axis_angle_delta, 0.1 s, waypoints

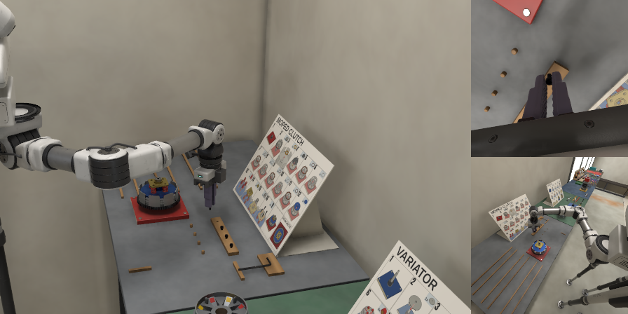R 760 -92 72, 0 -1 -100, 72 70 -1, 9. Base. Camera 347 -1602 903, 28 87 -40, 95 -30 3

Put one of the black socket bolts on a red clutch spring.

position: -9.2 8.1 6.9; rotation: 0.35 0.76 -0.54 0.1; gripper: 0.7
base: 0.0 0.0 0.0
